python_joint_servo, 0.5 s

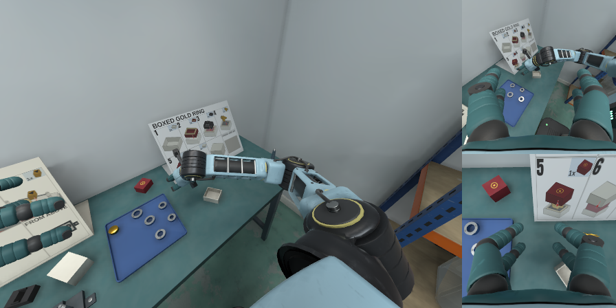R joints 47 49 -53 118 -146 82 -33, 551 -195 105, 63 -2 -78, -3 -100 0, 46, tips 19 -31 131, 19 31 131, -19 31 131, -19 -31 131. L joints 48 31 -6 138 -91 88 -71, 368 57 390, 32 -86 -40, -89 -41 17, 112, tips 19 66 131, 19 -66 131, -19 -66 131, -19 66 131. Torso joints 701. Base. Camera 117 -58 563, 58 -52 -63, -67 -74 0
right.servo_j([0.819, 0.847, -0.925, 2.051, -2.552, 1.438, -0.583])
right.gripper.move(0.046)
right.move_thumb(0.019, -0.031, 0.131)
right.move_index(0.019, 0.031, 0.131)
right.move_middle(-0.019, 0.031, 0.131)
right.move_ring(-0.019, -0.031, 0.131)
left.servo_j([0.837, 0.539, -0.111, 2.400, -1.588, 1.542, -1.234])
left.gripper.move(0.112)
left.move_thumb(0.019, 0.066, 0.131)
left.move_index(0.019, -0.066, 0.131)
left.move_middle(-0.019, -0.066, 0.131)
left.move_ring(-0.019, 0.066, 0.131)
torso.move(0.701)
base.move(0.000, 0.000, 0.000)

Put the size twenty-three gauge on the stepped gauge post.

right.servo_j([0.946, 0.438, -1.081, 1.741, -2.666, 1.422, -0.619])
right.move_middle(-0.019, 0.032, 0.131)
left.servo_j([0.836, 0.539, -0.109, 2.401, -1.587, 1.541, -1.235])
